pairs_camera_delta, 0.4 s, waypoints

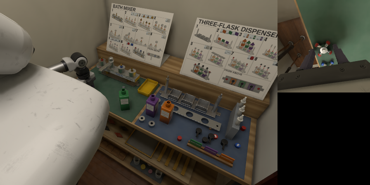R -296 0 938, 1 72 69, 52 -60 61, 54. Camera 676, -1 -72 -69

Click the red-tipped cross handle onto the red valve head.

position x=+0 y=+9 z=+8 rotation rx=+0.6 ry=+0.2 rz=-0.2
